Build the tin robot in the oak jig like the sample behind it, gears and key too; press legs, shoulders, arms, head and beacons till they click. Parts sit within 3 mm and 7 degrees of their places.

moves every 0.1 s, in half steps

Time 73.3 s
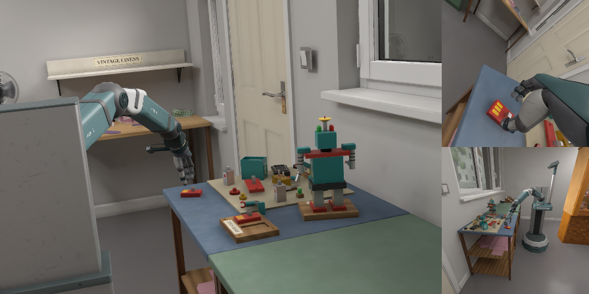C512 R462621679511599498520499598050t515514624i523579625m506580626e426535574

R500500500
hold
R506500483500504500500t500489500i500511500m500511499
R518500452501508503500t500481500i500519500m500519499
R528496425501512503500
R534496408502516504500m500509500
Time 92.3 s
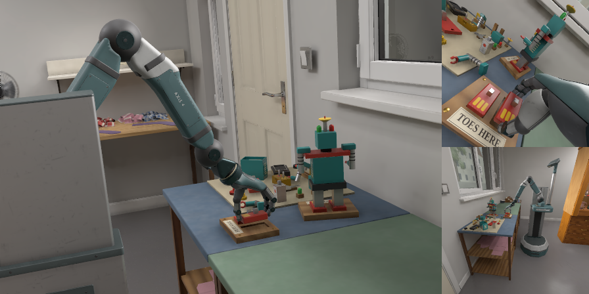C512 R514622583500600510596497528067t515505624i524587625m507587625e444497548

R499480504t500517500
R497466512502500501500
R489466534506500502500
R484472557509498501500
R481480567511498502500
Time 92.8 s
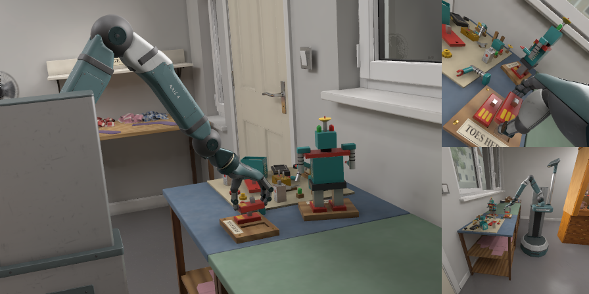C512 R512616590500599514596496528067t515505625i524587625m507587625e439494548

R483482565511500502500
R484486552508500503500
R490490537506500502500
R494496520
hold
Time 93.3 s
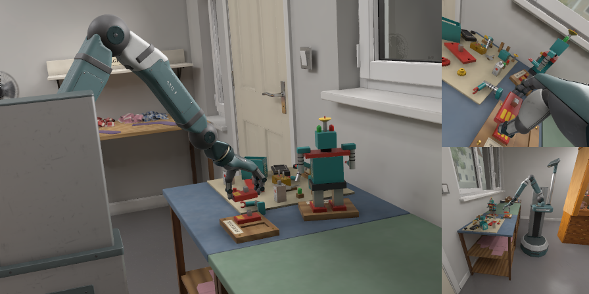C512 R509612602498598520596496528067t515505625i524587625m507587625e436494551

hold
R500500500500500500500
R499500502 B499500499
B490500499
B475500500
B462500501
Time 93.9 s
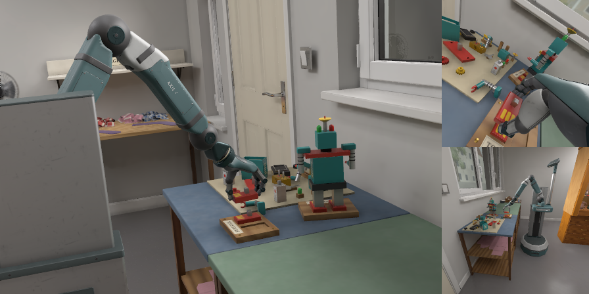C512 R510613598498598520596496528067t515505625i524587625m507587625e438494547

B458500500
B464500500
B478500500
hold
hold
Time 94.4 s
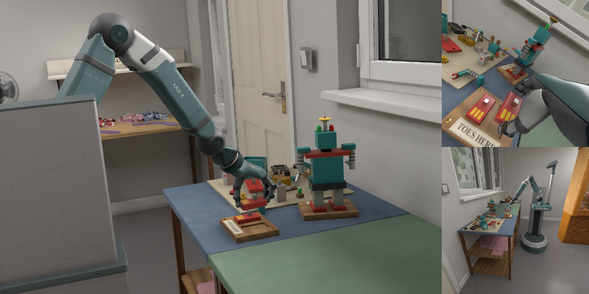C512 R515612583498598521596496528067t515505625i524587625m507587625e442494532

hold
hold
hold
hold
R501524498
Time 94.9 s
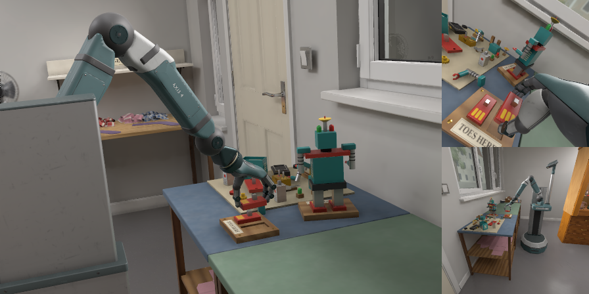C512 R514612584498598520596496529067t515505625i524587625m507587625e442494533

R501546496
R501548498t502517499m499492499
R501536498
R499520497
hold
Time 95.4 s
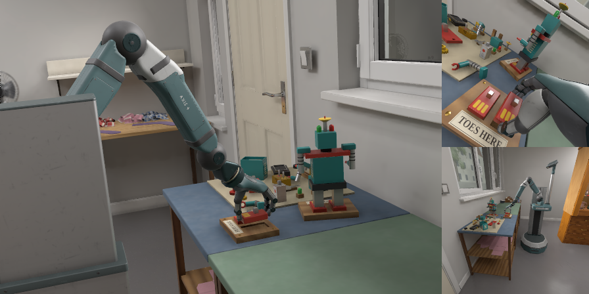C512 R515622583498598520596496528067t516505624i524587625m506587625e448499536

hold
hold
R504514498498498499500
R505526496497498501500
R504522498
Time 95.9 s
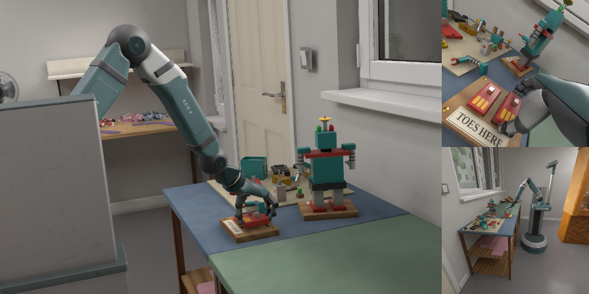C512 R515626582497598519596497529067t516505624i524587625m506587625e450501537

R500512500
R500506500
R500506500
R499504502
R496502502
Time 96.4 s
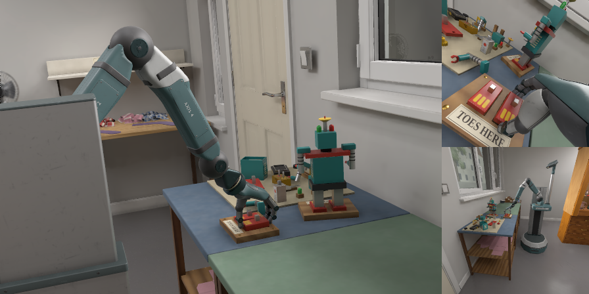C512 R515628583497598519596497529067t516505624i524587625m506587625e451502538

R493502503t500517499
R493502503
hold
R497502501500500500500
hold
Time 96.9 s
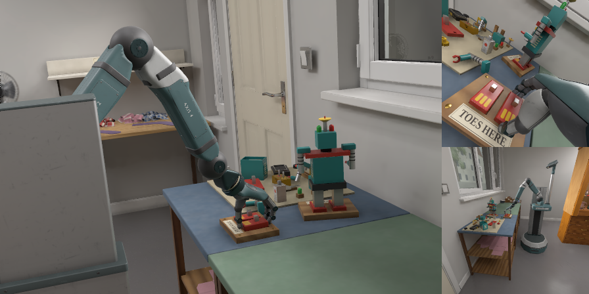C512 R514628583498598519596497529067t515506624i524587625m506588625e451502538

R499502502
R499502502
hold
R500502500
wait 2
Rt500512500i500493500m500494500
Rt500504500i500498500m500498500
Rt500499500i500501500m500501500
Rt500497500i500503500m500503500
Rt500495500i500505500m500505500
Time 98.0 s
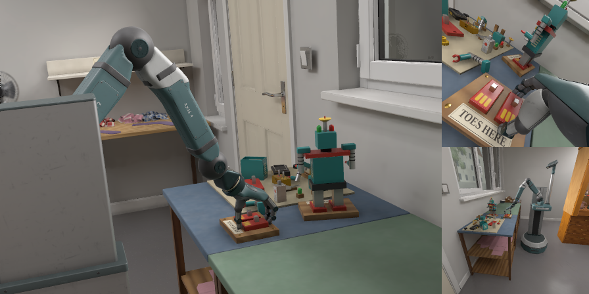C512 R514628583497598519596497529071t515503624i524590625m506590625e451502538

Rt500495500i500506500m500506500
Rt500495500i500503500m500505500
Rm500504500
R500496500m501502500
R500480500
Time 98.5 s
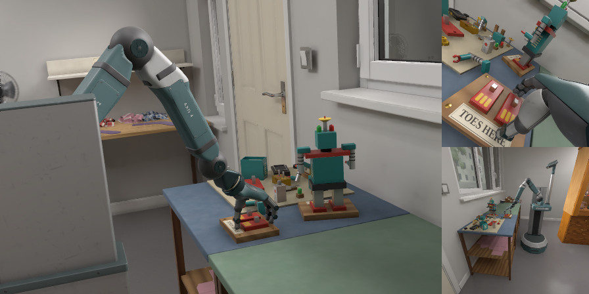C512 R514628583497598519596497529082t515498624i524594625m506596625e451502538

R499464502t500505501i500498500m500498500
R499460502t501512501i500495501m500494500
R500466500t500503500i500499500m500498500
R500480500t500498499i500502500
Rm500502500
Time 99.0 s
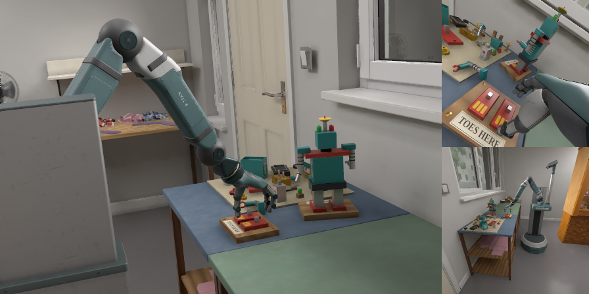C512 R514620583497598519596497529076t515502625i524593626m507593625e446498535

hold
hold
R500468500t500513500i500489500m500488500
R500436500
R498414499t500513500i500490500m500488500
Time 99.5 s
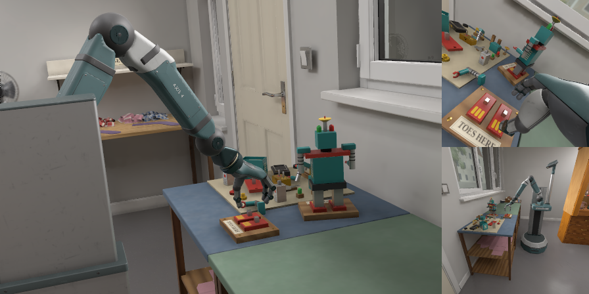C512 R514611583497598519596497529058t515511624i524584626m507583625e442494533

R500404500t500504500m500495500
R500398500t500503500i500495500m500496500
R502398501t500504500i500497500
R504400508t501520497i499490499m500490498
R508406520502500501500t500506499i500496499m500496499
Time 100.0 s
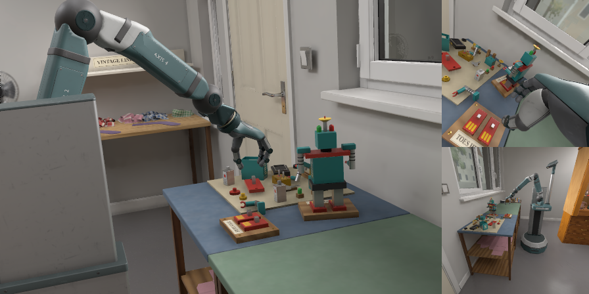C512 R515583584497598520596497529035t516524623i523575625m507574624e427486524

R521428548503498502500t500496500i500501499m500502500
R533454573505498503500i500504500
R540480587505498503500
R542494591506498502500
R541500593508500503500
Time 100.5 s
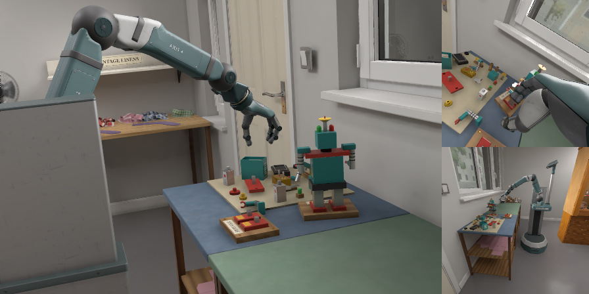C512 R524574605494597524595498531047t515516624i523578625m507578625e434490531

R541502593508500503500
R540502594508500503500
R541502593508500503500
R541506593508502503500
R539516589508502503500
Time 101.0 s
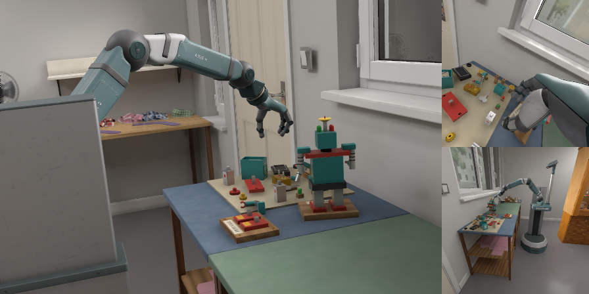C512 R536575630490595529595500530047t515516624i523578625m507578625e447503546

R531544572506502502500
R524574550
R513592528503500499500
R503598509
R500598500
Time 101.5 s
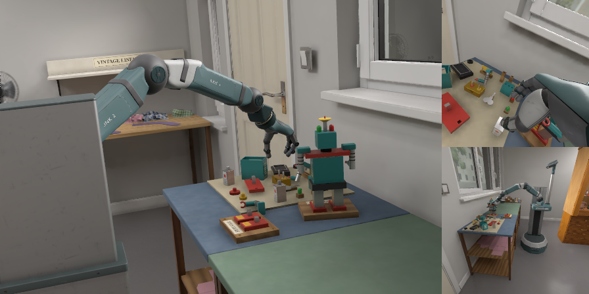C512 R540597639490594531595501530047t515516624i523578625m507578625e456518556

R500592500
R500574500
R498550499
R499524497
hold
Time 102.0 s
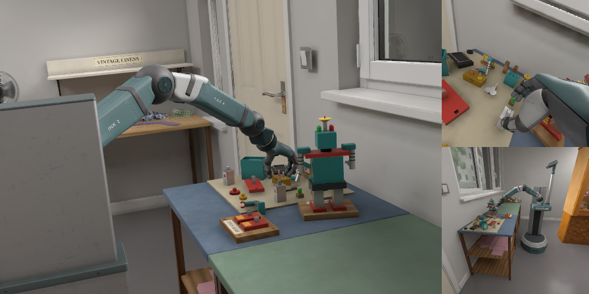C512 R540611639490594532595500530047t515516624i523578625m507578625e459525558

hold
R500500500
R500504500
R500524500502502501500
R498546499503504502500
R499556497
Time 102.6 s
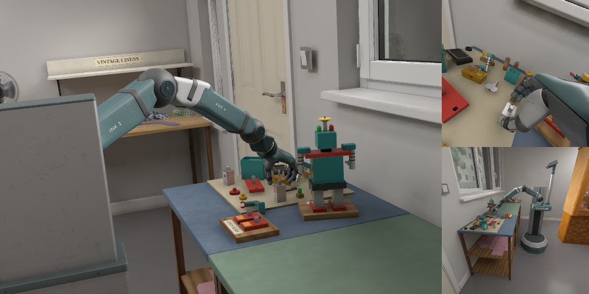C512 R540618639490594533596501528047t515516624i523578625m507579625e460527559

R501552498
R500540500
R500530500
R500516500
hold
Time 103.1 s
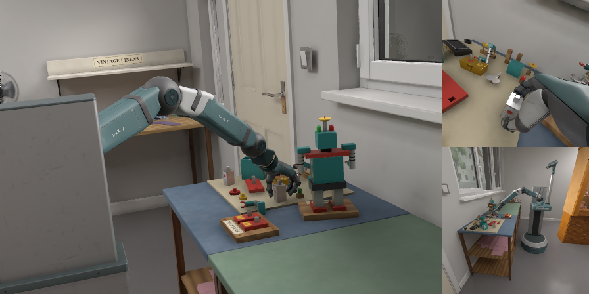C512 R540627639490594533596501528047t515516624i523578625m507578625e461533561

hold
hold
Rt500505500i500495500m500495500
hold
hold
Rt500504500i500496500m500496500
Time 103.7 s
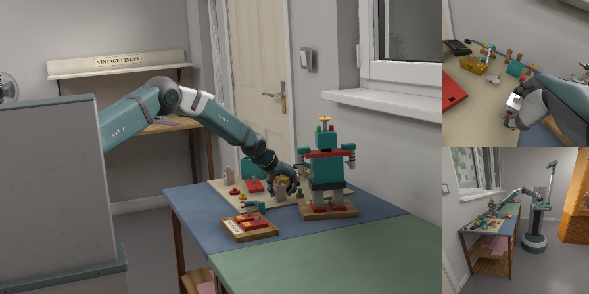C512 R540627639490594533596501528038t515520624i523573625m507574625e461533561

Ri500496500m500496500
Rt500503500m500496500
Rt500503500i500496500m500496500
Rt500503500i500496500m500496500
Rt500503500m500496500
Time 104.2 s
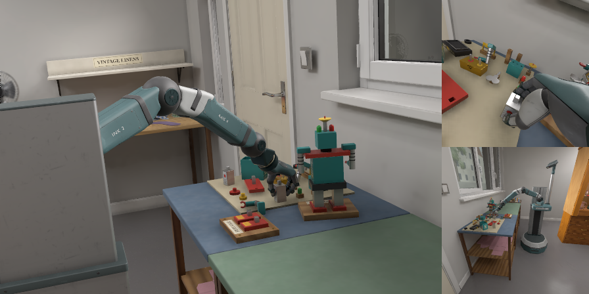C512 R540627639490594533596501528030t515523624i523568625m507568625e461533561

Rt500502500i501500500m500499500
Rt500508498i500498499m500498499
Rt501514497i499495499m500495498
R498488499t501515496i499494498m499494497
R497468498t501515496i499492498m499492497
R481458485
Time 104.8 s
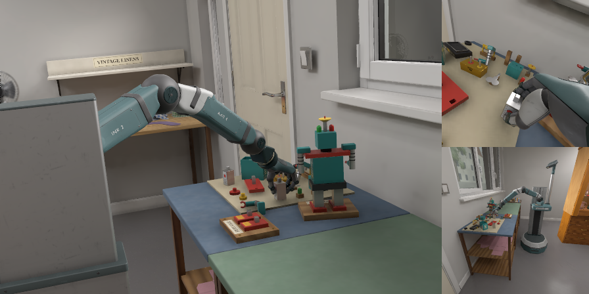C512 R540623639490594533596501528027t516526624i523568625m506568625e461531560

R459460468t501514497
R442464454
R432468447
R429470445
R430472446
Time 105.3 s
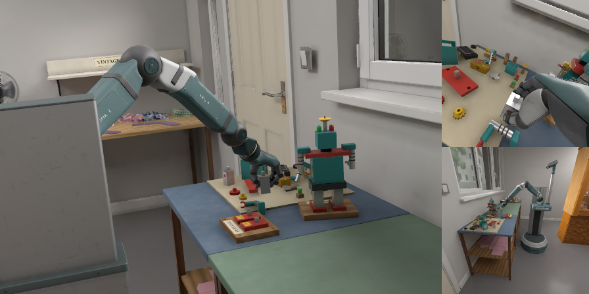C512 R524614627490594534596500528027t516525624i523567625m506567625e451511552

R432474447
R434474451499498502500
R443478459
R458484469
R475490480
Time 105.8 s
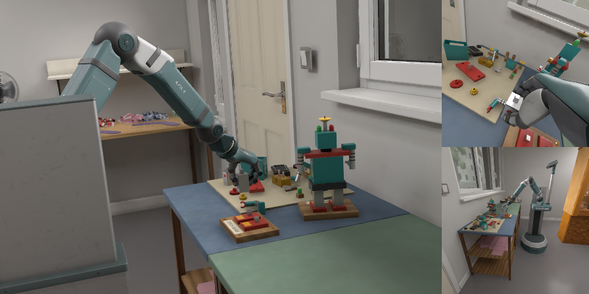C512 R509608615490594534596500529027t516525624i523567625m506567625e441498543

hold
hold
hold
hold
B499500500
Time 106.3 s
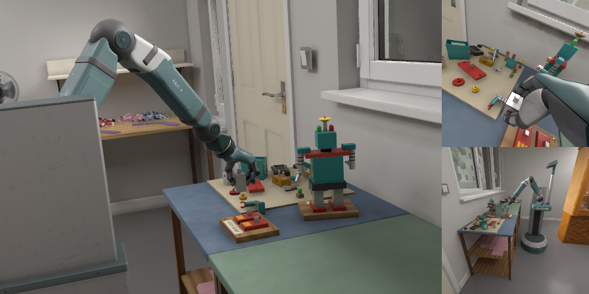C512 R507607614489594533596501529027t516525624i523567625m506567625e440497543

B490500500
B475500500
R501498496 B462500500
B457500500
B463500500
